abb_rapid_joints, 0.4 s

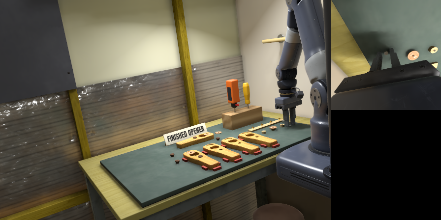R joints 25 31 110 0 39 -26, 376 -151 36, 0 0 -100, -1 100 0, 25. Torso joints 519. Base. Camera -534 847 437, 89 -41 -20, -44 -88 -15
MoveAbsJ [25.5,31.4,109.9,-0.1,38.8,-26.2], vmax, fine, tool0;
g_MoveTo 24.7;
Set_torso [519.1];
Set_base [0.0,0.0,0.0];

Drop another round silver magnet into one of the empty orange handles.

MoveAbsJ [25.6,31.7,110.2,0.0,38.0,-26.3], vmax, fine, tool0;
